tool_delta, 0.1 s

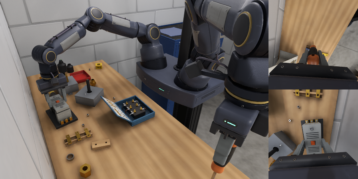R -347 487 671, 0 100 0, -77 0 -63, 56. L 172 281 232, 0 100 0, 67 0 74, 33. Base. Camera 1425, 0 53 85, 100 0 0

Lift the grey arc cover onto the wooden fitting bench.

R500499498500500500491 L500500500500500500468 B500500500
